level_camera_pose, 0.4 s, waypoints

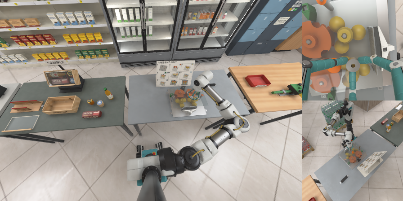R 398 859 511, -1 100 -1, -57 -1 -82, 23, tips 0 -17 198, 15 9 199, -16 9 199. Base. Camera 1013, 0 87 48, 100 1 0
R599715378499600499443499418023t500500500i500500500m500500500 B500500500

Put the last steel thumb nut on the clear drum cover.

R629715390500600500466500406008t500511497i482490493m517493494
